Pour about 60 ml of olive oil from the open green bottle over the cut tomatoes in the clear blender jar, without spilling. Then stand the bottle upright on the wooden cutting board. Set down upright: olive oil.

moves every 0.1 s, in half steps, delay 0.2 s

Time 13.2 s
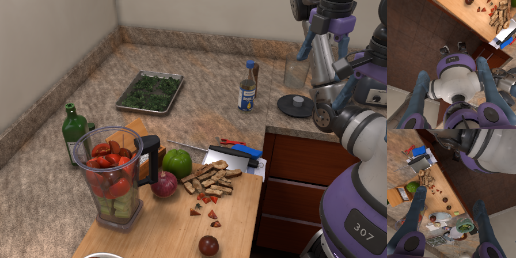C538 R574598434500600500552500415100e582581504 L579598382500600500447500585100e644573345

hold
R494504505498506500500
R487508511496514502500
R476514520492524505500
R469520527488534505500
R459524536486544505500
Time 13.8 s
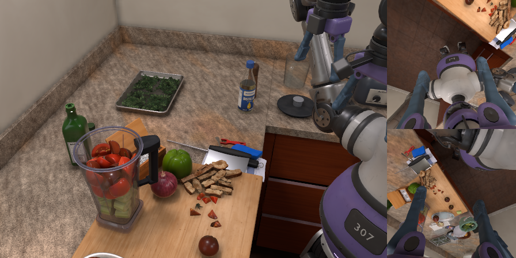C538 R572599436499600498545498411100e582582506 L579598382500600500447500585100e644573345

R452528541485552508500
R448530543483554508500
R448530545483556508500
R446530547483558510500
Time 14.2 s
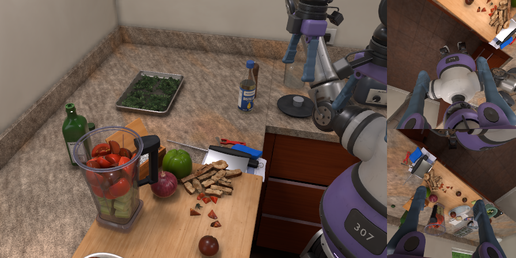C538 R562605444492599488512489401100e582590517 L579598382500600500447500585100e644573345

R446532545483556510500
R448532545483556510500
R448530547485556508500e508548535
R446530547485556508500
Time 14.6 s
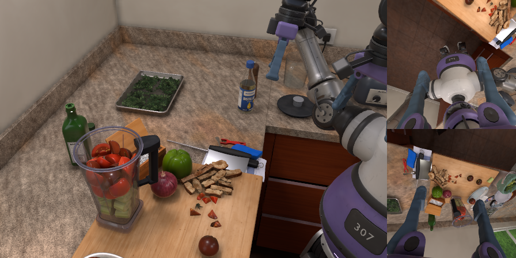C538 R549613456477595480465473410100e582605530 L579598382500600500447500585100e644573345

R446530545485558510500
R446530545483558510500e522536524
R446530547483556508500e530530523
R449528549485556508500
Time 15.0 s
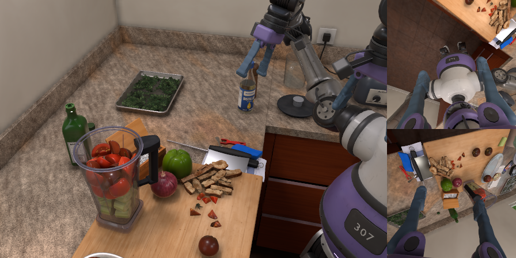C538 R536620466463591481433460438100e584615537 L579598382500600500447500585100e644573345

R449530549485558510500
R444532548483558510500
R442532548481556508500
R438530544477554508500
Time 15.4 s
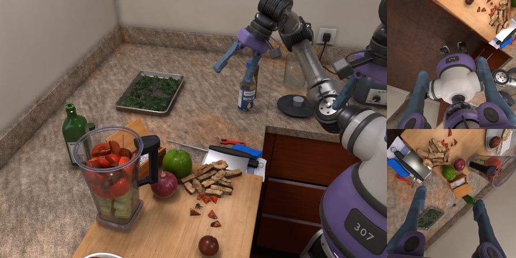C538 R526626475452587487418450472100e587621540 L579598382500600500447500585100e644573345

R431532539473552509500
R425534534469550509500
R418534528465546511500
R412532523461544512500
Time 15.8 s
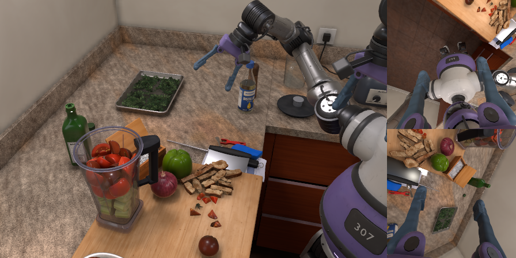C538 R511634484443582492418445517100e589626542 L579598382500600500447500585100e644573345

R407532517457542512500
R405534515457540512500
R405534517457538514500
R405534517455538514500
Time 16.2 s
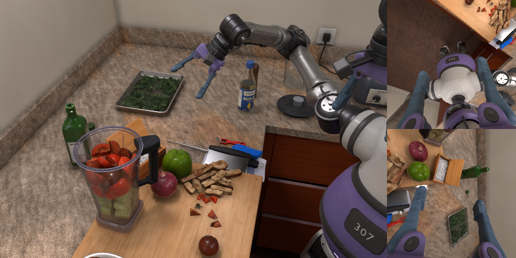C538 R491641489434574488435451559100e586629542 L579598382500600500447500585100e644573345

R405532517455540514500
R403534518457540514500
R403534518457538514500
R403536516463534512500
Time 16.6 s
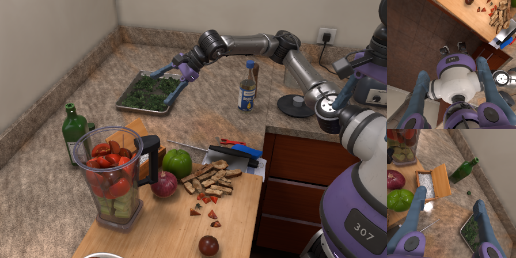C538 R467650492422561487465474590100e576635541 L579598382500600500447500585100e644573345

R403540512471528509500
R402544506478520506500
R402546504484514506500
R408544501490510505500
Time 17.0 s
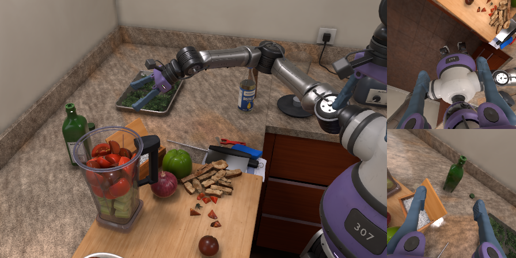C538 R446659494416554490486495599100e562644536 L579598382500600500447500585100e644573345

R418540500494506503500
R432534499498504502500
R444532500
R456526500
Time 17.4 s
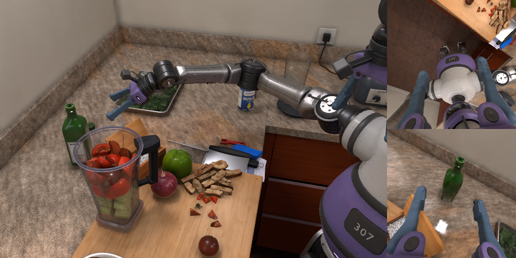C538 R429667494415552491490501600100e551653528 L579598382500600500447500585100e644573345

R466518499
R480510500
R492504501
hold
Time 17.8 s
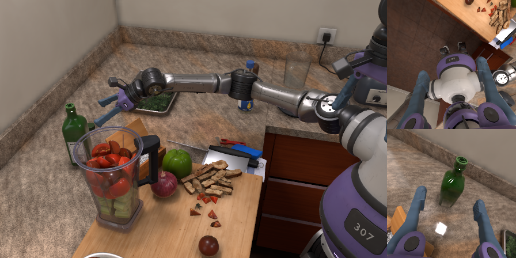C538 R420672493415552492491500600100e543659520 L579598382500600500447500585100e644573345

hold
R498500502
R486506501
R474512499
R460518498500502504500
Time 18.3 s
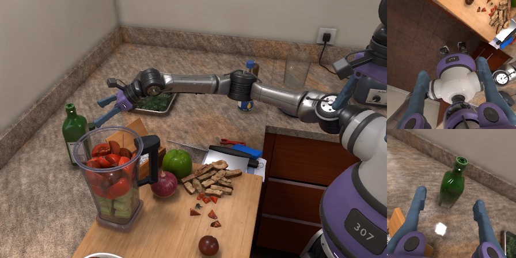C538 R420672493415551492491500600100e542660519 L579598382500600500447500585100e644573345

R452526499
R449534497498502504500
R449540497
R456542498
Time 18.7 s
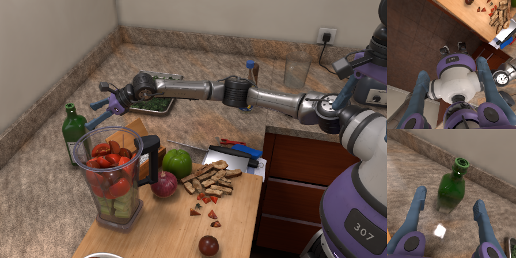C538 R412676493414550493492500600100e537663511 L579598382500600500447500585100e644573345

R462540498
R470536499
R478530498
R482524498
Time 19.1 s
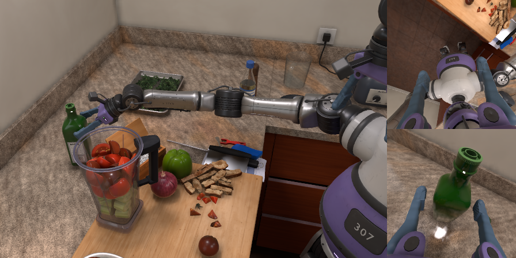C538 R402685492413549493492501600100e529665498 L579598382500600500447500585100e644573345

R488518497
R494510499
hold
hold
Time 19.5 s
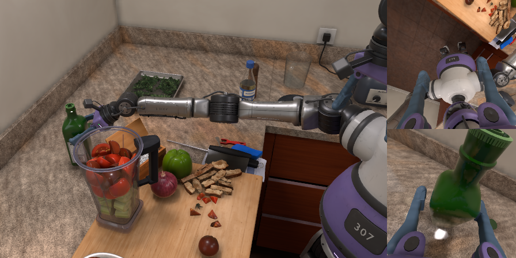C538 R397690492413549493492500600100e525663488 L579598382500600500447500585100e644573345

R500498502500500500460
R500500500500500500460
R500500500500500500460
hold
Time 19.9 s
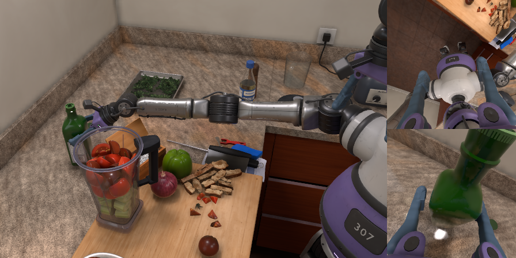C538 R397690492413549493492500600100e525662487 L579598382500600500447500585100e644573345

R500500498500500500460
R500500498500500500490
R500500498500500500490
R500500498500500500490
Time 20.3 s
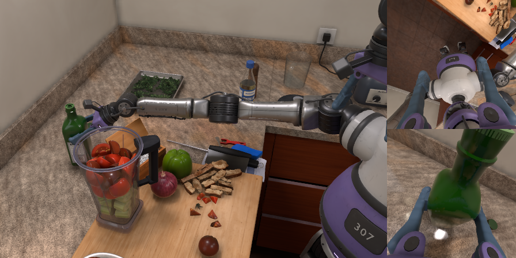C538 R397690492413549493492500600082e525662487 L579598382500600500447500585100e644573345

hold
hold
hold
hold
